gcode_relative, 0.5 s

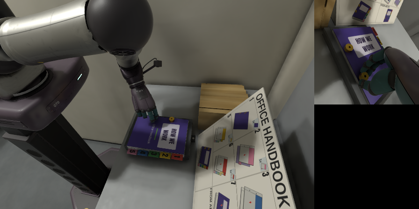R 348 134 63, 1 1 -100, 57 -82 0, 11, tips 15 34 125, 23 60 125, 6 60 125, -10 41 57, -22 41 52. Base. Camera 535 -267 586, -25 64 -72, 97 22 -13

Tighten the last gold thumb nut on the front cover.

G91 G1 X-0.1 Y-0.7 Z-0.1 A0.0 B0.1 C-59.8 S0.0
M100 (index) 0.1 -1.0 -0.2
M100 (ring) 0.1 1.1 -0.9
